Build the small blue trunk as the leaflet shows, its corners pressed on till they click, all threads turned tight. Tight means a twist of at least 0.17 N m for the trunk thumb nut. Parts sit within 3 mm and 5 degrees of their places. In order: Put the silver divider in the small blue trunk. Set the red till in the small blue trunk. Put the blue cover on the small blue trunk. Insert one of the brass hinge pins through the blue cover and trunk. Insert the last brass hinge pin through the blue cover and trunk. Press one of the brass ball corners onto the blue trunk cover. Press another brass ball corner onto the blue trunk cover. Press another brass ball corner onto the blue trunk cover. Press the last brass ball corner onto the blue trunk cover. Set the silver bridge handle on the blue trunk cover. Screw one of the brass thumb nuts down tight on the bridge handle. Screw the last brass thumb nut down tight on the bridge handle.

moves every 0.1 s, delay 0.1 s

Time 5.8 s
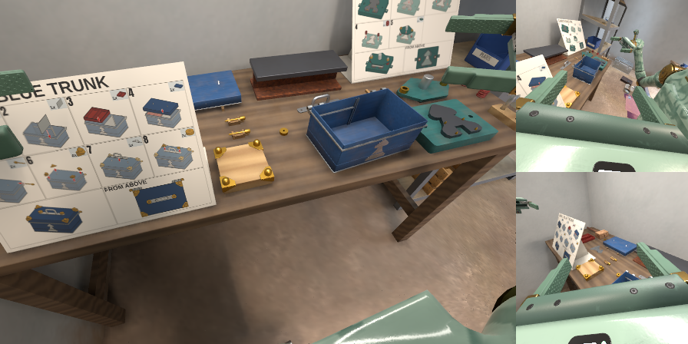C551 R566536344409512540537483591110e612584274 L448526299586513550551487415110e378575231

hold
R500498499 L500498499
R500493499e504491496 L500493499e497490496
R500487499e507482493 L501487499e496480492
R501482498e507477492 L501482498e497475490
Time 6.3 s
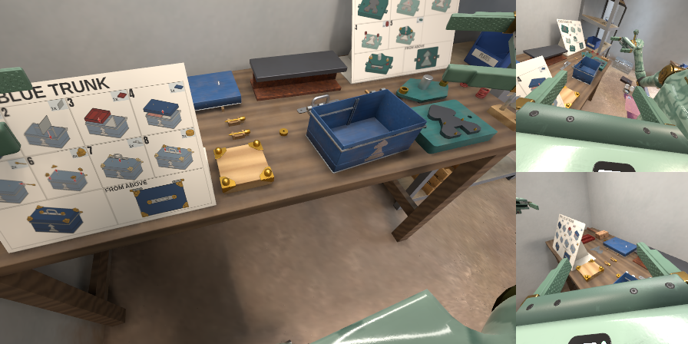C551 R566536344409512540537483591110e613584274 L448526299586513550551487415110e377575231

R501477498501500500500e507474493 L500478498e498472492
R501474499e508471495 L500474499e498470495
R500473500e507471497 L500473499e498470496
R500476500e505474497 L500476499501500500500e499473495
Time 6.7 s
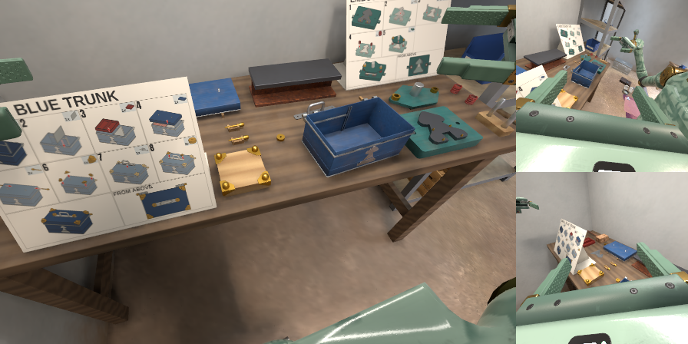C551 R565535347409511540537482591110e615582275 L447525302586513550551487415110e374571232

R500479499e504476497 L500479500e500475495
R500481500e503478496 L500481500e501477495
R500480500e503477496 L500481500e501477496
R500479500e503476497 L500480500e501476496
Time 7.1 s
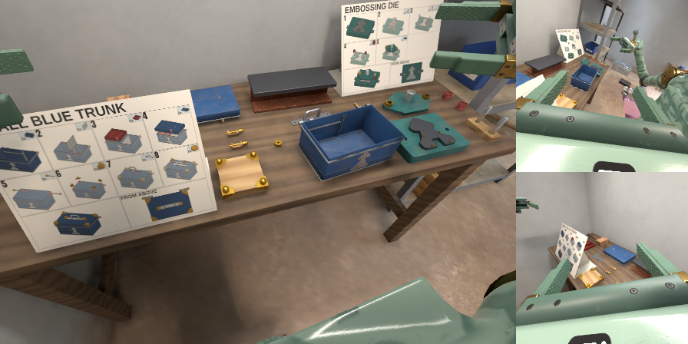C551 R563535351409511540537482591110e616580277 L446524305586513549551487415110e373569233

R500478500e503476497 L499478500e500475496
R500480500e503477497 L499480500e501476496
R500481500e503477496 L500481500e501477496
R500479500e503476497 L500479500e500476497
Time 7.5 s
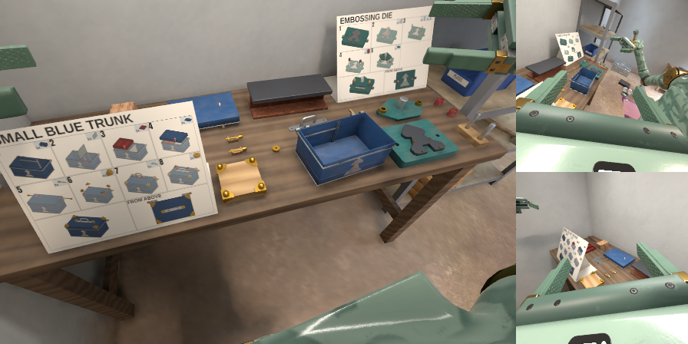C551 R562535353409511540537482591110e616579278 L445525308586513550551487415110e372568234

R500479500e503476498 L500479500e500476497
R500480499e503477498 L500480500e500477497
R500480500e503478497 L500481500e500478497
R500481500e502478498 L500481500e500478497
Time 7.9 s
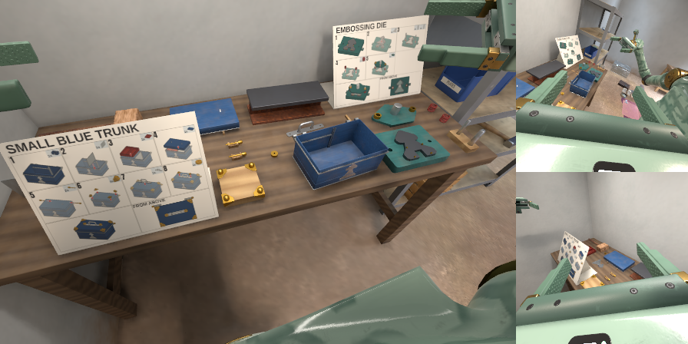C551 R561535356409511540537482591110e617577279 L444525311586513550551487415110e372567235

R500481500e502477497 L500481500499500500500e500477496
R500484500499500500500e502478496 L499484500e500478494
R500488500e502481495 L499489500e500481493
R500494500e502490497 L500495500e500489496
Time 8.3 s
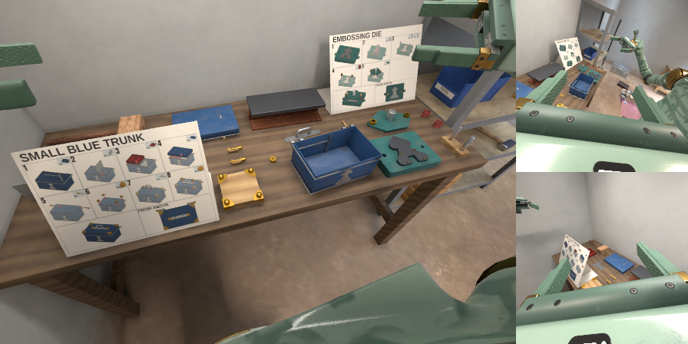C551 R561536358409512540537483591110e617576280 L443526313586513549551487415110e371566235

Re501497499
hold
hold
hold
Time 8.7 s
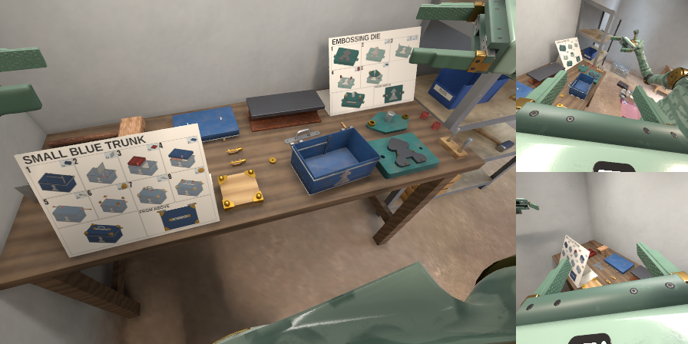C551 R561537358409512540537483591110e617575279 L443527313586513549551487415110e371565234

R499499500500500500494 L499497499500499501490
R495498505499502499500 L497492502499495503500
R488497513498504497484 L491488507497491506474
R477495524496507493500 L474491518494485510500
